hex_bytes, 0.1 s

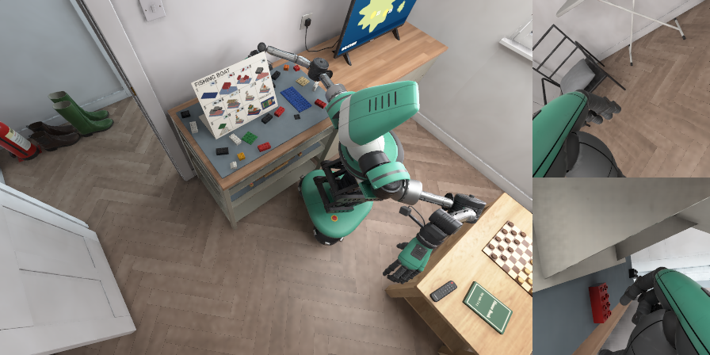R -129 974 1149, -61 78 9, -32 -14 -94, 39, tips 15 10 125, 15 84 125, 6 44 74, -10 41 66, -21 39 60. L 482 849 130, 1 100 -1, 58 0 81, 96, tips 15 12 123, 21 -106 124, 4 -106 125, -13 -107 122, -28 -104 102. Base. Camera 1054, 4 88 46, 100 -4 0

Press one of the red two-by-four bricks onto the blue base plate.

7C689A86580080080098C800800800800800800800800800800800800800800800800800800800800800000800800800800800800800800800800800800800800800800800800
